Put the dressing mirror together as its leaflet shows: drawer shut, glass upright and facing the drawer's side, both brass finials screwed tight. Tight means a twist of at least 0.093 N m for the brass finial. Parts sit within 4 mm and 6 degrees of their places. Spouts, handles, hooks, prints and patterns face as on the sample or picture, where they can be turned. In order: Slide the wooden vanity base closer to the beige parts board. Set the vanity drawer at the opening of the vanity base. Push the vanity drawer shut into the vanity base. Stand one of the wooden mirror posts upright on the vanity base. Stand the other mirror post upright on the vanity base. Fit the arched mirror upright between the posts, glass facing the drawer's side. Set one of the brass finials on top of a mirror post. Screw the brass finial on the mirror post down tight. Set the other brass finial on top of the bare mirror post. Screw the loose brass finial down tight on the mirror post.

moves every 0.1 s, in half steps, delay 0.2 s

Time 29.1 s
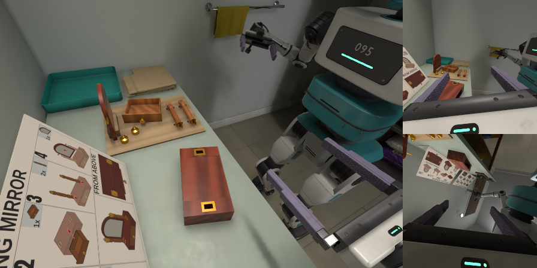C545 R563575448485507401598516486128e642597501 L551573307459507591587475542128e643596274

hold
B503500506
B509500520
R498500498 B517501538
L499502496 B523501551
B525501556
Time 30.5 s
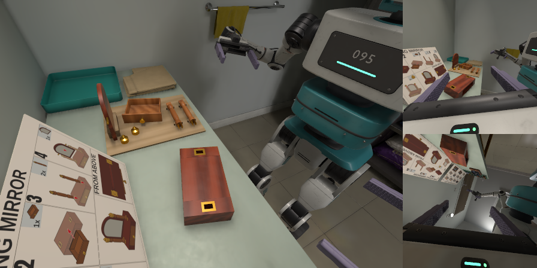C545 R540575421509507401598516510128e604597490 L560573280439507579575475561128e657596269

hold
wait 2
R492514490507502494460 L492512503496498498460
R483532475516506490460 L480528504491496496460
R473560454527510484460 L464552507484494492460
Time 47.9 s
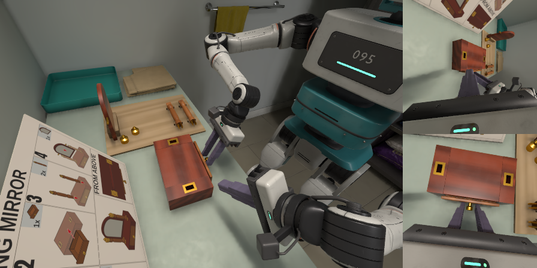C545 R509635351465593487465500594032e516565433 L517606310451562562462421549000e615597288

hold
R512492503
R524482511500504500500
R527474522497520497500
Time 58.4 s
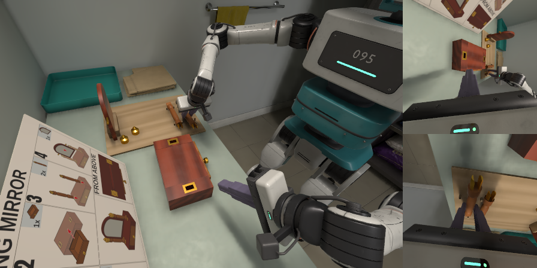C545 R489635415479584550408500461024e519562453 L517606310452562562462421549000e615597288

R518444442473504492500
R522440420466506488500
R522440405460506486500
R520442395456504486500
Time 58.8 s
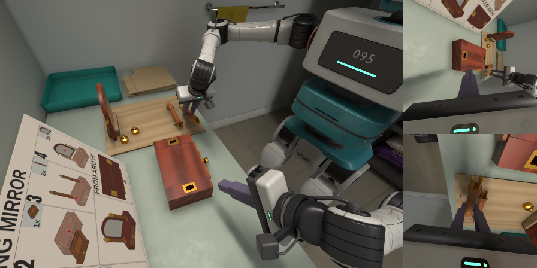C545 R492624403485593534407498464024e518558454 L517606310452562562462421549000e615596288

R517444393456504486500e495482491
R511446391456506486500
R506450388456506486500
R505456385456506486500
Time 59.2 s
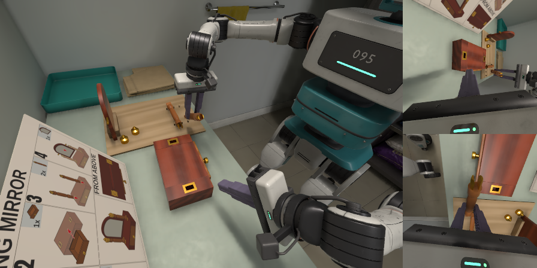C545 R496611379496600501405497468024e517554451 L517606310452562562462421549000e615597288

R503458384455506488500
R499462383455504488500
R498468382453504487500
R497482379454506485500
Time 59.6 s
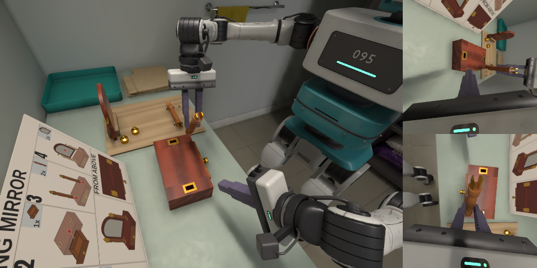C545 R496601353506594468404497473024e516556444 L517606310452562562462421549000e615597288

R498494382456506486500
R499512394459506490500
R502526410462504491500
R503534442475504493500
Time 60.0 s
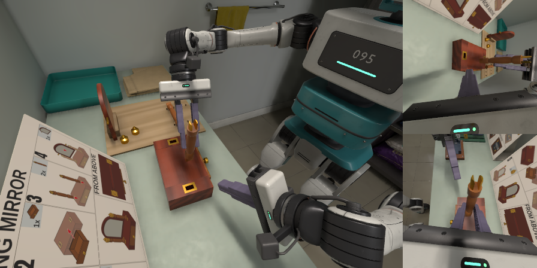C545 R496600328514578438403500478024e516564436 L517606310452562562462421549000e615597288

R503534470486502496500
R502522490
R501508498
hold
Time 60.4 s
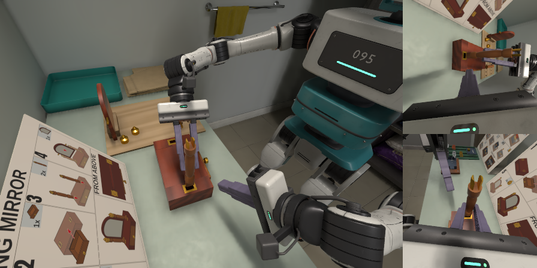C545 R497606319516568429402501479024e518571434 L517606310452562562462421549000e615597288

hold
R500510500
R500518500500502500500
R500522500
R501522503
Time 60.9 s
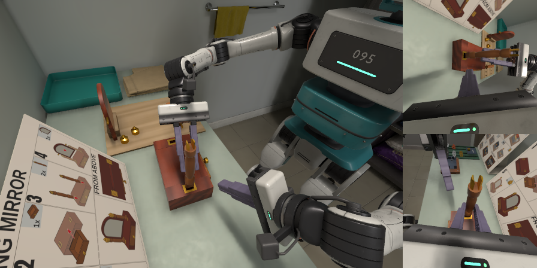C545 R497607319515569429402500479024e518572434 L517606310452562562462421549000e615597288

R502526501
R500536500
R500544500
R500552500
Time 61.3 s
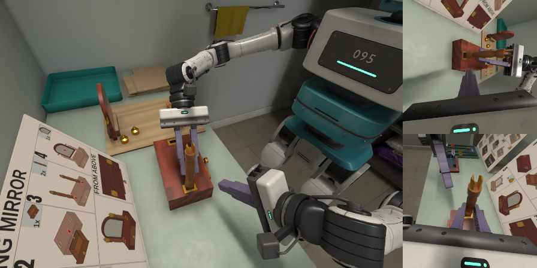C545 R497610319515568428402500480024e519574435 L517606310451562562462421549000e615596288

R500554500
R500548500
R500540500
hold
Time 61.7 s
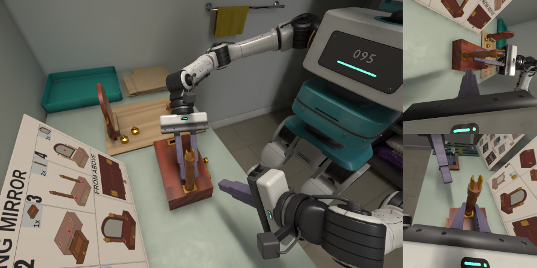C545 R496615319515567427402500480024e520576435 L517606310451562562462421549000e615596288

hold
R500530500
R500520500
R500508500
R500500500
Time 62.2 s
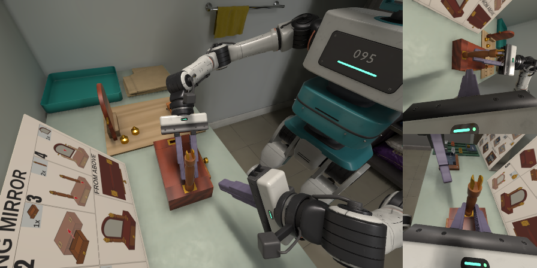C545 R497615319515567428402500480024e519576435 L517606310451562562462421549000e615597288

R502498501502500501500
hold
hold
R500498500500500500518
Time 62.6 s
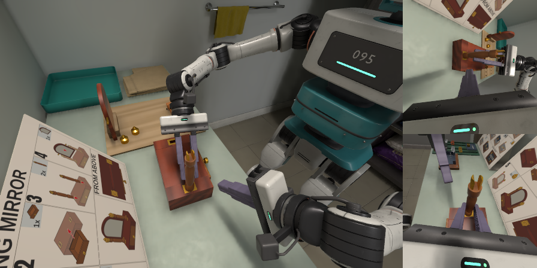C545 R497615319515568428402500480024e519575435 L517606310452562562462421549000e615597288

hold
hold
hold
hold
hold
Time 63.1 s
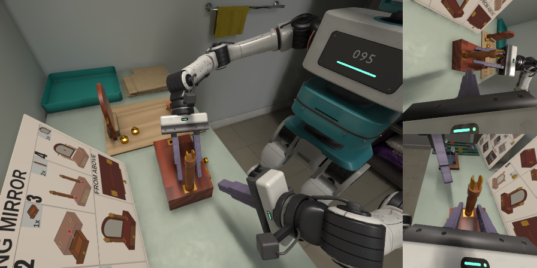C545 R497615319515568428402500480042e519575435 L517606310452562562462421549000e615596288

R498488514
R494478528502500501500
R488474550509498504500
R485478570517498506500
R479496587530498512500
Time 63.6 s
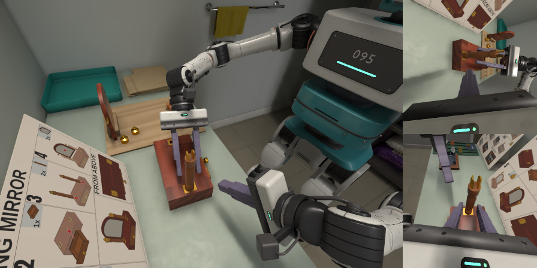C545 R496612323514569429402499480042e519572439 L517606310452562562462421549000e615597288

R472516597543498518500
R467526604550498521500
R464530607553496523500
R460530609554496521500
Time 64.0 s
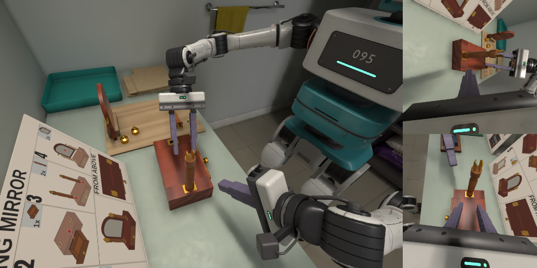C545 R490612343506586449403494478042e517564445 L517606310452562562462421549000e615597288

R460530609557496520500
R462528610558496518500
R462524610558494518500
R466520612558494518500
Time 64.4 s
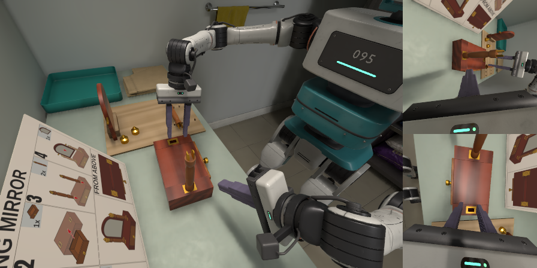C545 R482619368492599489405489471042e516559444 L517606310452562562462421549000e615597288

R470520612557496515500
R479516612558496514500
R486514610558496514500
R497514602553498514500e500504496
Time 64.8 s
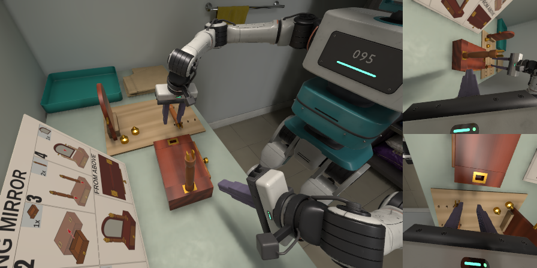C545 R474623393480593531407492463042e515557442 L517606310452562562462421549000e615597288

R504516590546498510500e499498497
R505518566532498506500e499496497
R504520539519500502500e500502496
R503514517e501504498
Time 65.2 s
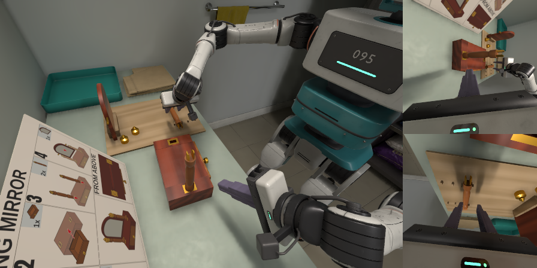C545 R474626415471573562409499459042e515557442 L517606310452562562462421549000e615597288

hold
hold
hold
R498512504
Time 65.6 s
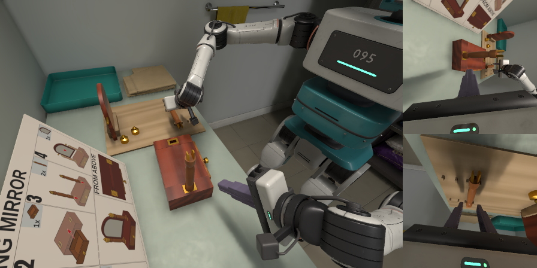C545 R474629418471569566409500459042e515558442 L517606310452562562462421549000e615596288

R496524509
R494534513
R494538513
R495534511
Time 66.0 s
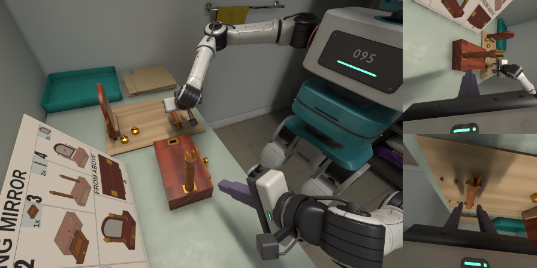C545 R474632419471569566409500460042e516559442 L517606310452562562462421549000e615596288

R496524509
R498512504
R499504502
hold
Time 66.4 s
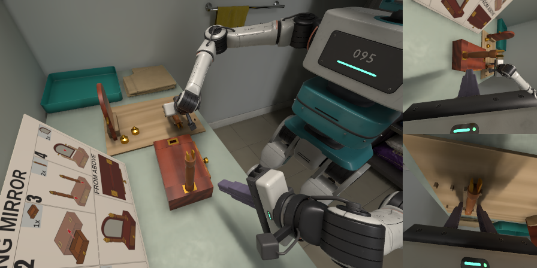C545 R473639422471569566409500460042e516562442 L517606310452562562462421549000e615596288

R500500500500500500460
R500500500500500500460
R500500500500500500460
hold
R500500500500500500474
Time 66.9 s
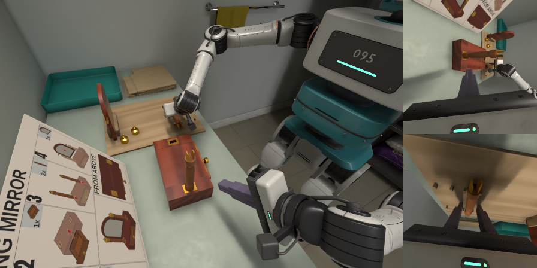C545 R473639422471569566409500460025e516562442 L517606310452562562462421549000e615596288

hold
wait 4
R501482498497500501500
R502464492492500498500
R505448480479502493500
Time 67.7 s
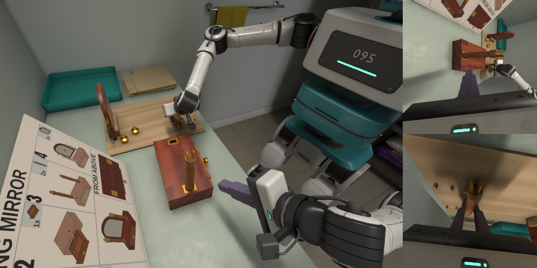C545 R473638422471570565409500459024e516562443 L517606310452562562462421549000e615596288

R508438468466504488500
R507434457455504483500
R505434447448506480500
R497436441445506481500
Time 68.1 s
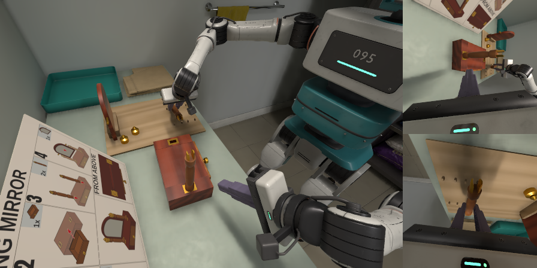C545 R474625415479586546408498462024e517554452 L517606310452562562462421549000e615596288

R490438436445504481500
R484442431445504481500
R480446425445506481500
R483454417445506481500e499494497
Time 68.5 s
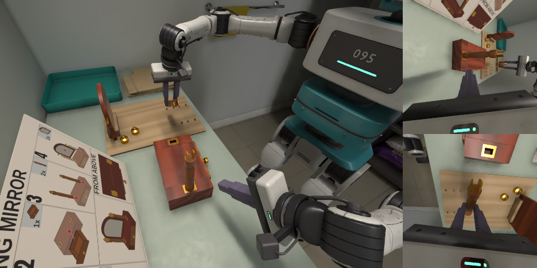C545 R473612403492599512406497466024e519551457 L517606310452562562462421549000e615596288

R490464412444504483500
R506476410444506483500
R522488411445506481500
R535500419449504483500
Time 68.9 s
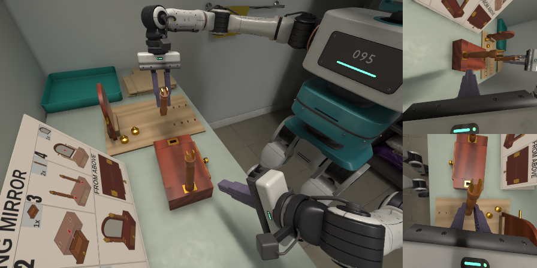C545 R470603384506595469404497471024e518550457 L517606310452562562462421549000e615597288

R542510433454504485500
R535518457467504489500
R524522478481502493500
R511516490
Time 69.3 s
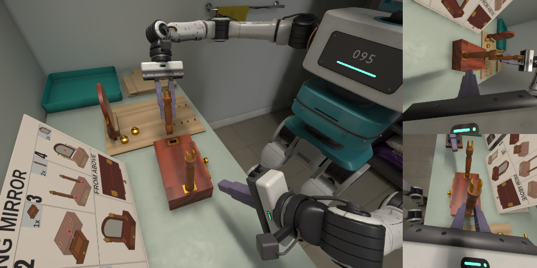C545 R478604367515575435403499476024e521559462 L517606310452562562462421549000e615597288

R503506497498500499500
R502500501
hold
R499502502
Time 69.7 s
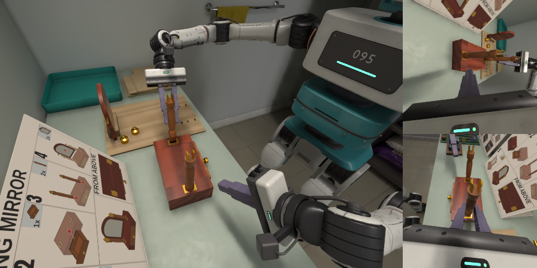C545 R479606365516572432403500476024e522560463 L517606310452562562462421549000e615596288

R500508500
R500516500500498500500
R499522502
R499524502
R500526500
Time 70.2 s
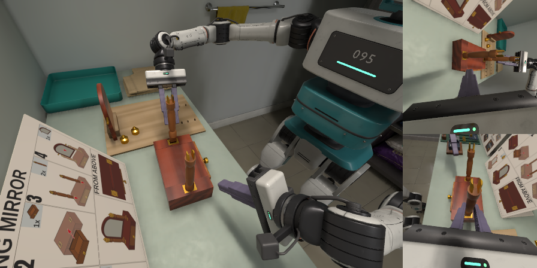C545 R479608365517572433403500475024e522561463 L517606310452562562462421549000e615597288

R500538500
R500546500
R500552500
R500552500
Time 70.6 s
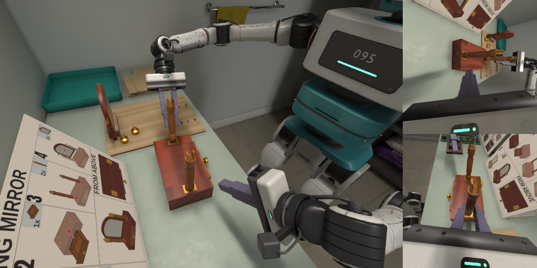C545 R479611366517571431403499476024e522563463 L517606310451562562462421549000e615596288

R502548501
R502540501
hold
hold
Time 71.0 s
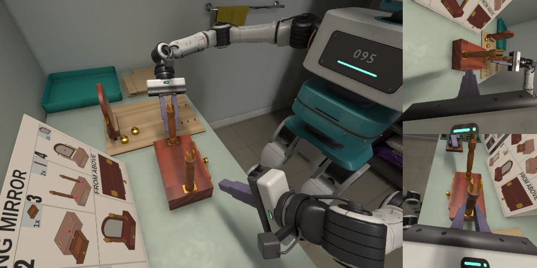C545 R479615366517571431403499476024e522564462 L518606310451562562462421549000e615596288

R502530501
R502520501
R502510501
R502500501
R502498501
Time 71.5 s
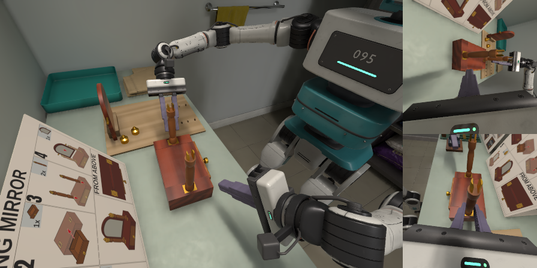C545 R479615366517571432403499476024e523564463 L517606310451562562462421549000e615597288

hold
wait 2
R502498501503500499518
hold
hold
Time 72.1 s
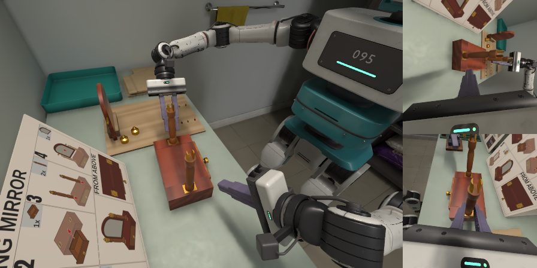C545 R479615365517572432403499476024e523564463 L517606310452562562462421549000e615596288

hold
hold
hold
R495488511 L509500486
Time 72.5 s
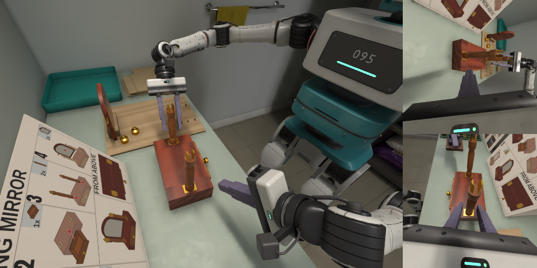C545 R479614366517572433403500476042e522563463 L517606310452562562462421549000e615596288

R490476526 L521500468
R482466549 L537500444
R471464568 L546500429
R457474579 L539500439
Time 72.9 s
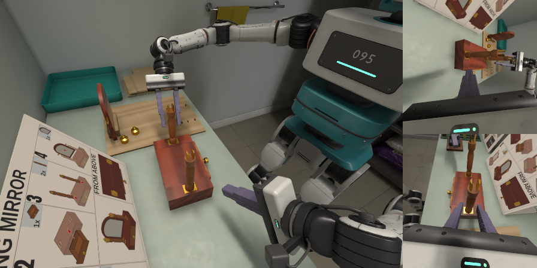C545 R477610372517572433403500476042e523561465 L522606303451562562462421549000e619596284

R451488581 L525502461
R459498565 L513502482
R474500541 L504500495
R490500517500500500500
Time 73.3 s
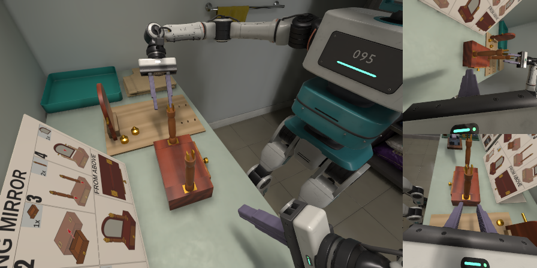C545 R467606388517572433403500476042e524559467 L528606293451562562462421548000e623595280

R496500505
hold
hold
B501500500
B508500497
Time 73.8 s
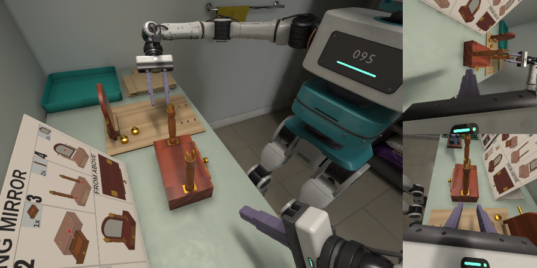C545 R466606391517572433403500476042e523559466 L528606293452562562462421549000e623595280

B522500491
B537499485
B548499481
B554499478
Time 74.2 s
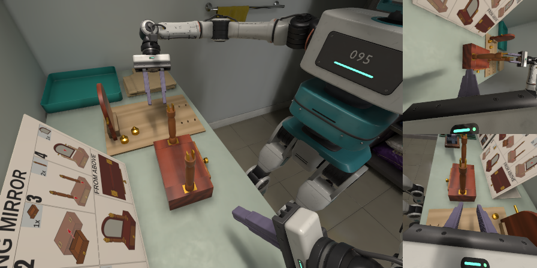C545 R459605390515572432402500478042e518559465 L518606291453562563463421550000e613595276

L499500502 B555499478
B550499480
B541499483
L503498499 B529500488
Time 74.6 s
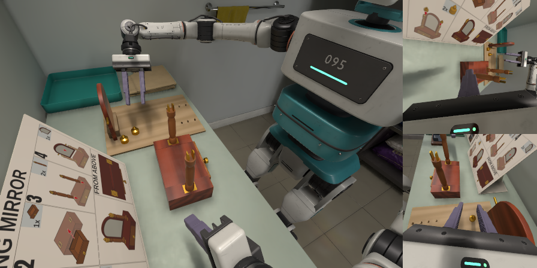C545 R438606389511572431401500485042e503559460 L491607287458562566466421552000e585595265

B514500494
hold
hold
hold
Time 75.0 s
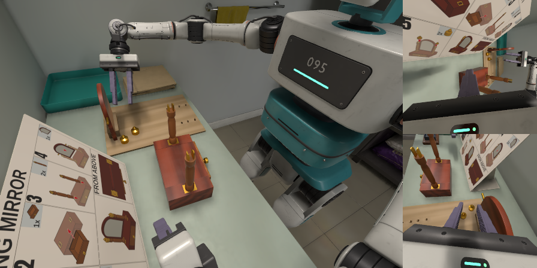C545 R432606390509572431401500487042e498559458 L482607285459562567468421553000e575595262

hold
hold
hold
R505484497506496500497
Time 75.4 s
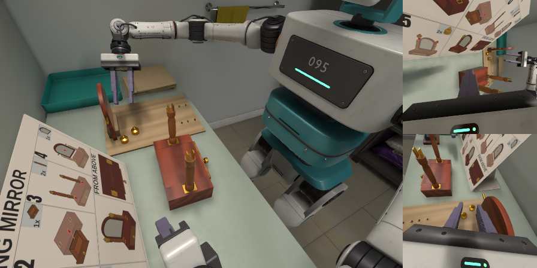C545 R432606390509572431401500487042e498559458 L483606286459562567468421553000e576595262

R509466491515492501500
R513442485528486505500
R513426485542480508500
R503430491550476508500
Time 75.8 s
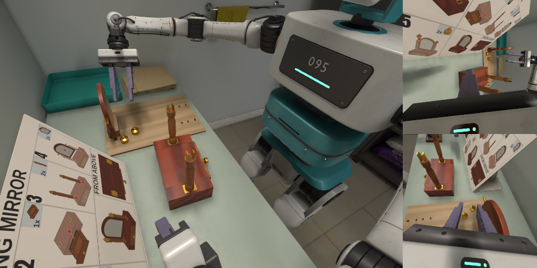C545 R434598388512579440402500481039e495555455 L483606286459562567468421553000e576595262

R489444496555478512500
R472466503556482516500
R458486505557484519500
R449500502556488521500
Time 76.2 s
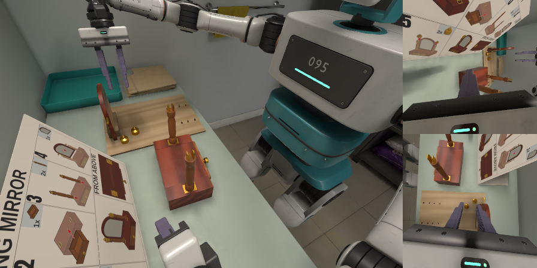C545 R432586387510597479406502466039e487542437 L483606285459562567468421553000e576595262

R444506498555494525500
R444510496551496525500
R451512496542496525500
R465518499530498518500
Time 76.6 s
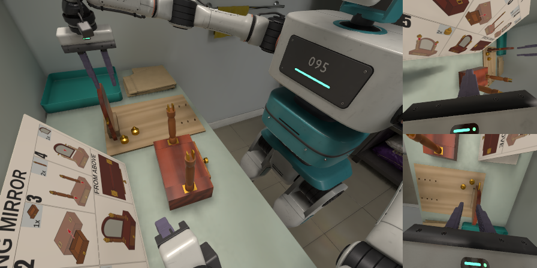C545 R420586387494598520408502461039e485536415 L483606285459562567468421553000e576595262

R478524503516500509500
R490518505
R497506501
hold
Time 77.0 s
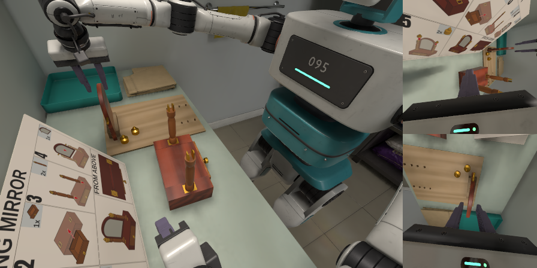C545 R415590387486593534408500460039e485537408 L483606286459562567468421553000e576595262

hold
hold
R496514505502500501500
R494528511502498501500
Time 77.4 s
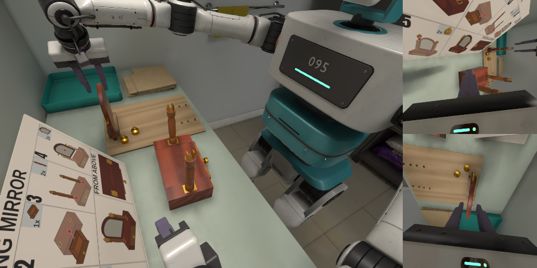C545 R415590387485593534408500460039e485537408 L483606285459562567468421553000e576595262

R494538513
R495542515
R496536513
R497526509
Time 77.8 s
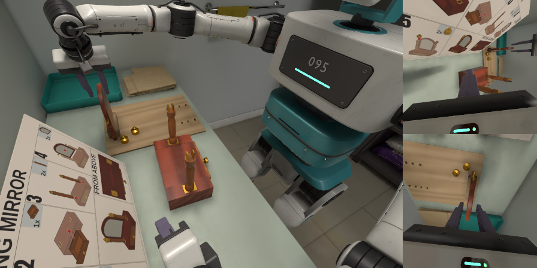C545 R414597390485593535409500460039e484541411 L483606286459562567468421553000e576595262

R497514503
hold
hold
R500500500500500500461
